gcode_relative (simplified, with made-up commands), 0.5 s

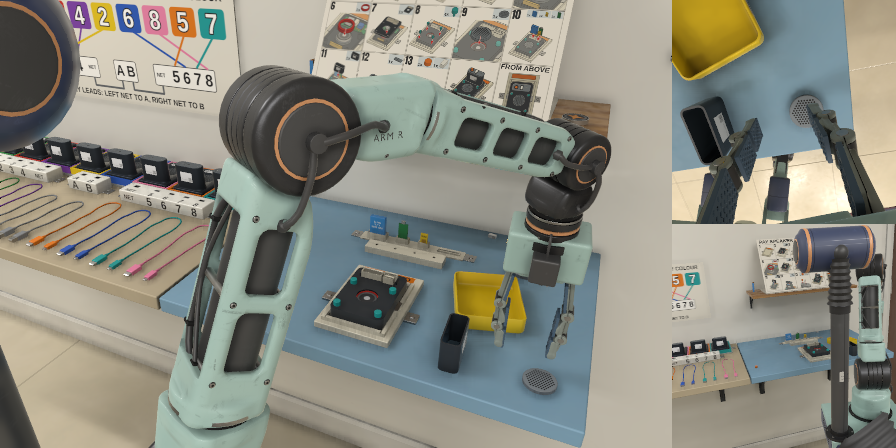R 481 -142 72, 5 3 -100, 31 -95 -1, 56. Base. Camera -148 -317 578, 68 56 -48, 63 -77 -1

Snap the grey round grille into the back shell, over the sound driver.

G91 G1 X-0.7 Y-27.3 Z-25.7 A-0.9 B2.8 C-4.0 S56.3
